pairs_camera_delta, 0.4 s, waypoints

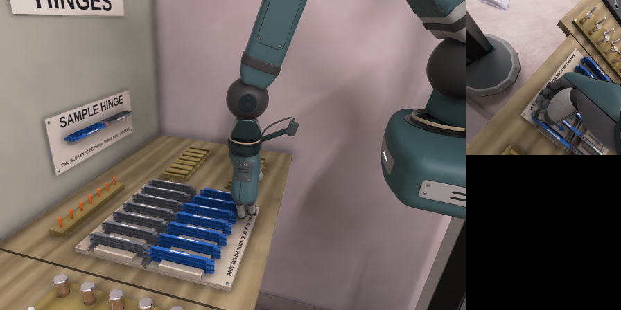R 40 101 674, 13 50 86, -24 86 -46, 17, tips 15 31 124, 24 63 125, 6 63 125. Base. Camera 414, 4 -91 -41

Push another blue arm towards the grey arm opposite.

position x=+6 y=+1 z=-1 rotation rx=+0.0 ry=+0.0 rz=+0.3 grip=+1 thumb thumb_x=+0 thumb_y=+0 thumb_z=+0 index index_x=+0 index_y=+0 index_z=+0 middle middle_x=+0 middle_y=+0 middle_z=+0
